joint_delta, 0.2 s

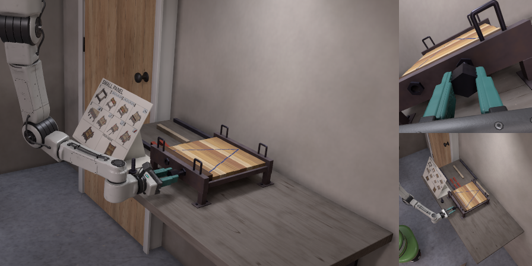R joints -51 12 118 91 81 -66 101, 753 -264 84, 100 0 0, -1 -96 -27, 31. Torso joints 599. Base. Camera -196 -1518 842, 61 71 -35, 78 -62 8

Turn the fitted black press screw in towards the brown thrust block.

R516506492499497492800469 T501 B500500500
